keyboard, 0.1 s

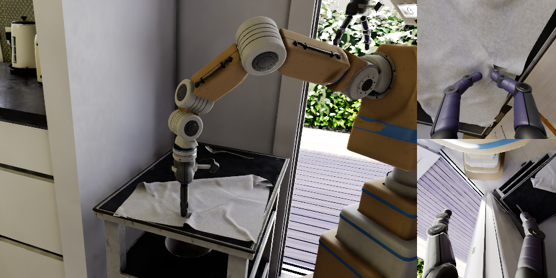R 481 72 1172, 0 100 0, -91 0 -42, 126, tips 0 -74 146, 0 74 147. L -43 486 790, 1 100 0, 8 0 -100, 14, tips 0 15 146, 0 -16 146. Camera 1182, 2 34 94, 100 -5 0

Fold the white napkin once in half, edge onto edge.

L> x6 thumb 0 -2 0 index 0 1 0
